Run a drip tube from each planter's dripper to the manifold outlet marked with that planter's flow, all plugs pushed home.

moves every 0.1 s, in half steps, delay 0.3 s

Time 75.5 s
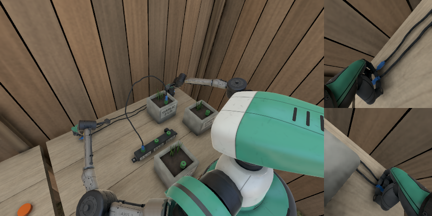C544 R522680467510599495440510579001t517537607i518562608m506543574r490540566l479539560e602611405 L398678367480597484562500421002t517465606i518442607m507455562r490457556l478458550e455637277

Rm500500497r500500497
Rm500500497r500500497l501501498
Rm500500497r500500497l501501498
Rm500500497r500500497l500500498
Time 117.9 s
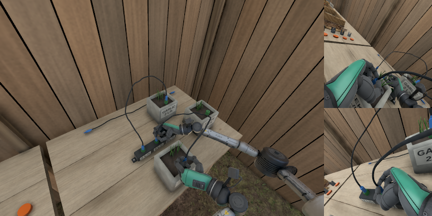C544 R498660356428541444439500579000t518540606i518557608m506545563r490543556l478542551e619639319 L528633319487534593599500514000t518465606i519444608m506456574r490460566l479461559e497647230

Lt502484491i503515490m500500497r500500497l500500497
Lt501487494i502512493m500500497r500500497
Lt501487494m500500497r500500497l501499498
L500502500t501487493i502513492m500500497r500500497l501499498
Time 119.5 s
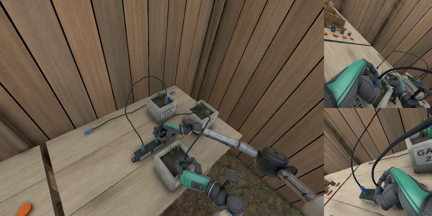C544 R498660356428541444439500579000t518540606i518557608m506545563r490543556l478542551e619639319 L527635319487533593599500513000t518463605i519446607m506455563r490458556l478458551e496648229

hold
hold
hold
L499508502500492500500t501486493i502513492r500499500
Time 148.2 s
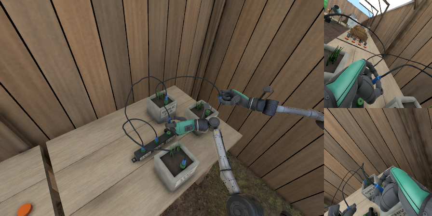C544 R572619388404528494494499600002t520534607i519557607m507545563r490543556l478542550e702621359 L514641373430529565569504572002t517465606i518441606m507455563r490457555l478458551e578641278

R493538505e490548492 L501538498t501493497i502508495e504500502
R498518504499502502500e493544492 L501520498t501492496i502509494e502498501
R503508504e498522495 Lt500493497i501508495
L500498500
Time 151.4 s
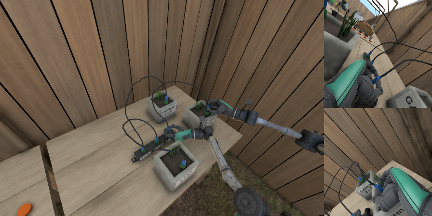C544 R566637393404526495495500600001t518534606i519557607m507545563r490543556l478542550e693647352 L513659374429526565567500574002t517465606i519441606m507455563r490457555l478458551e582641280

R508514498500500484500 L503510499490500490500
R505520498 L504514502t501490496i502510494
R504524500 L504518502t500488494i502512493
R504526502 L501516503t500486492i502514491
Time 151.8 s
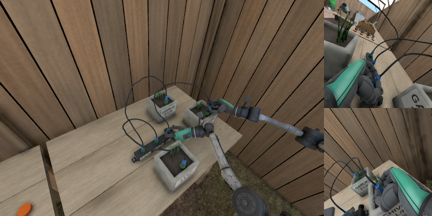C544 R568637392410543495494500600001t518535606i519557607m507545563r490543556l478542550e692642354 L514660373433543560567500574002t518465606i519441606m507455563r490457555l478458551e580637281

Rt502518491 Lt501484491i503516489
Lt500482490i503517488
Lt500482489i503518487
hold
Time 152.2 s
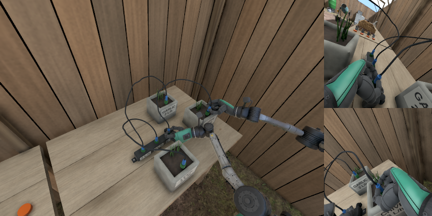C544 R568638392410543495494499600001t518535605i519557607m507545563r490543556l478542550e693643354 L515662373433543560567500574002t520465606i520441606m507455563r490457555l478458551e582637281

hold
hold
hold
hold
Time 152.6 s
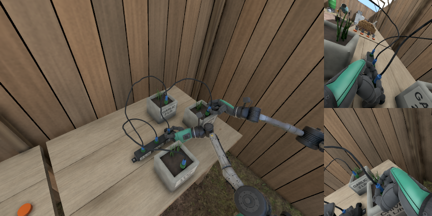C544 R568639392410543495494499600001t518535605i519557607m507545563r490543556l478542550e693643354 L514662373433543560567500574002t519465606i518441606m507455563r490457555l478458551e581637281

hold
hold
hold
hold
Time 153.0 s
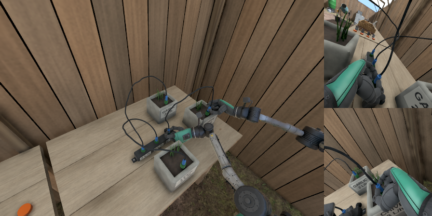C544 R568639392410543495494499600001t518535605i519557607m507545563r490543556l478542550e693643354 L514662373433543560567500574002t519465606i518441606m507455563r490457555l478458551e581637281

hold
hold
hold
hold
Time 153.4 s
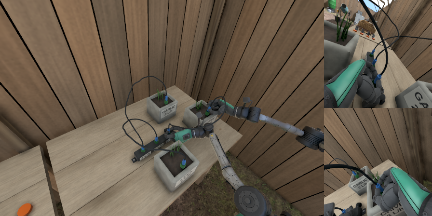C544 R568639392410543495494499600001t518535605i519557607m507545563r490543556l478542550e693643354 L514662373433543560567500574002t519465606i518441606m507455563r490457555l478458551e581637281

hold
hold
hold
hold
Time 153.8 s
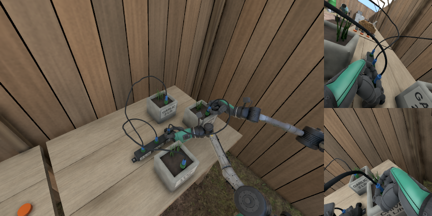C544 R568639392410543495494499600001t518535605i519557607m507545563r490543556l478542550e693643354 L514662373433543560567500574002t519465606i518441606m507455563r490457555l478458551e581637281

hold
hold
R502518501
R502516501 Lt499482490e494498499
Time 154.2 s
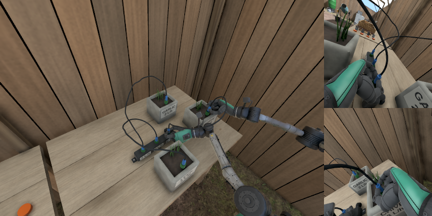C544 R568639392410543495494499600001t518535605i519557607m507545563r490543556l478542550e693643354 L514662373433543560567500574002t519465606i518441606m507455563r490457555l478458551e581637281

R500508500 L502504501
R498502499t501511495i503487491 Lt499489494i502512493
Rt500502499i500497499 L502502501t500498499i500502499
R501500498t500499500i500501500 L503500499t500501500i500499500
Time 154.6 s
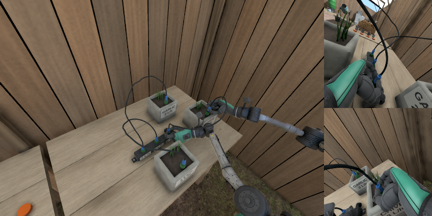C544 R568639392410543495494499600001t518535605i519557607m507545563r490543556l478542550e692643354 L514662373433543560567500574002t519465606i518441606m507455563r490457555l478458551e580637281

R501500498t500499500i500501500 Lt500502500i500499500e494492499
R500496500501500503500t500498500i500501500 L500496500502500501500
R500490500500500509500 L498486499506500506500
R501486498499500513500i500501499 L500482500509500509500
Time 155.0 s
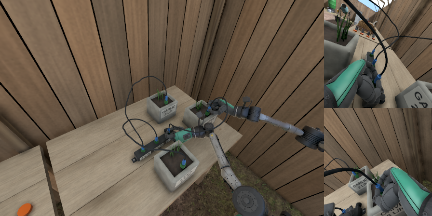C544 R568638392410544495495500600003t517534606i518559608m507545563r490543556l478542550e692642354 L515662373433544560567500574004t519465606i518439607m507455563r490457555l478458551e579637280

R503484499499500513500 L501480498510500510500
R502486501499500511500 L501484498509500509500e488498493
R500492500t501501500i500501501m500499502r500499501l500499501 Lm500500501r500501501
Rt501500500m500499505r500500503l501497503 L500498500t500501500i500499500m500501505r500502504l500502504
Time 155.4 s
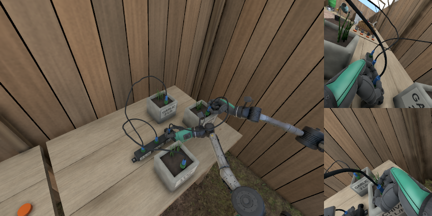C544 R568635392407536495494500600006t517532606i518560607m507545563r490543556l478542550e693644354 L515658373431537562567500574005t519467606i518439607m507455563r490457555l478458551e577637279

Ri500501500m500500506r500499504l500499504 Lt499502501i500499501m500502507r500503505l500501503
Rt500499500i500501500m500500506l501498504 Lm500502508r500501506l501502505
Rm500500505r500497504l501499505 Lm500500506l500500503
Rm500499504r500498504 Lr500500502l500500503
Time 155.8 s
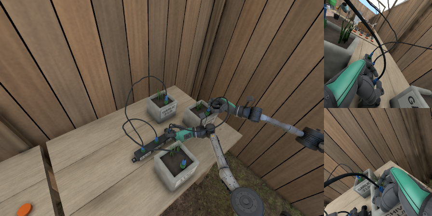C544 R568634392406534495494500600005t518532606i518561608m507544566r490542558l478540553e694644354 L515657373430534563567500574005t519467606i518439607m507456566r490459558l478459553e576637279

R500502500m500499503l500501503 Lm500499502r500500502l500500502
Rr500500502l500500502 Lr500500502
Rr500500502 Lr500500502l501500501
Lr500500502l501500501
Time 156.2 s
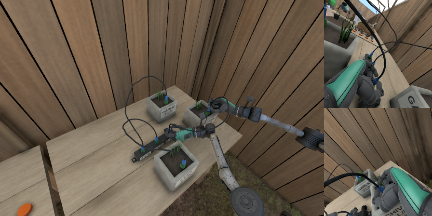C544 R568634392406534495494500600006t518532606i518562608m507544573r490540563l479539558e694644354 L515657373430534563567500574006t518469607i518438608m507456573r490460563l478460557e576637279

hold
Ll500501501
R503500499
R507500499t500501500i500499500 L498498499t500498500i500501500
R506500501t499505500i500495500 Lt499495500i500505501
Li500505500
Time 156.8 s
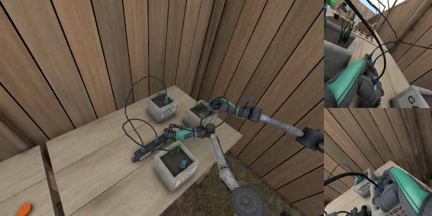C544 R568635392406534495494500600006t518532606i518562608m507543574r490540566l478539560e694644354 L515657373430534563567500574007t518469607i518438608m507456574r490460566l479461559e576637279

Ri501495500 Lt500497500i501505500
Rt500497500i500498500 Lt501500500i501505500
Rt501501499i501497498m500500499l500500499 Lt500501499i500502499
Rt501505497i501494496m500500497r500500497l501500497 Lt501495496i501506496m500500498r500500498l501500498
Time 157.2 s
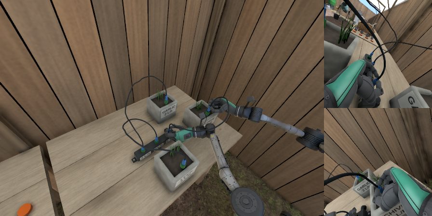C544 R569635392406534495494500600000t517536606i519558608m507543574r490540566l478539560e694644354 L514657373430534563567500574000t517464607i518443608m507456574r490460566l478461560e576637279

Rt501506497 Lt501489493i502510493m500500497r500500497
Rt501507497i501493497m500500497r500500497l501501497 Lt502485492i503514492m500500497r500500497l501500497
Rm500500497r500500497l501501497 Lt501487493i502513493m500500497r500500497
Ri501493497m500500497 Lt501491496i502509496m500500497r500500497l501500497
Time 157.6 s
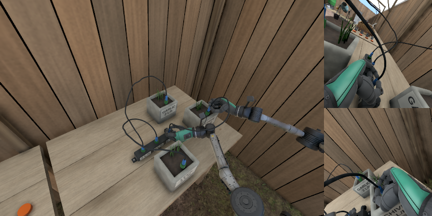C544 R569635392406534495494500600000t518536605i519556607m507543572r490540564l479539558e694644354 L514657373430534563567500574000t518464606i519445607m507456573r490460565l479461558e576637279

R500504500t501508496i502492496m500500497r500500497l500500498 L500502500m500500497r500500497
R497506501t501510495i502490495m500500497r500501497l500500498 L497506501t500490495i499509495m500500497r500500497l500500498e501492503
R495510502t501512494i502489494m500500497l500500498 L497510501i496507496m500500497r500499497l500500498e502490505
R494512503t501513493i501488493m500500497r500501498l500501498 L495512502t500491496m500500497l500499498
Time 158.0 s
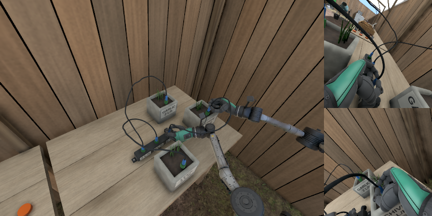C544 R569635392406534495494500600000t518536605i519555607m507543568r490540560l479540554e694644354 L514657373430534563567500574000t518464606i524447607m507456568r490460561l480461555e576637279

R494518503t501515492i502486492m500501498 L495518502t501489495i498509495m500500497r500499498
R494524503t502516491i503485491m500501498r500501499l500501499 L496524503t502487494i503512493m500499498l500499499
R494526503m500501499l500501499 L498524504t501485493i503513492m500499498r499499499l500499499
Rr499501499 Lt501484492i503514491
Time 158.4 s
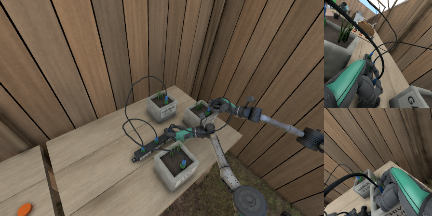C544 R568635393406533495494499600000t518537605i519554607m507544564r490541557l478540552e693644353 L514657373430533563567500574000t518464605i519446607m507456564r490459558l479460552e577635280

L496522503t502484491i503515490r500499499l500499499
Lr500499499
Rr500502499 Li503515491r500499499
hold
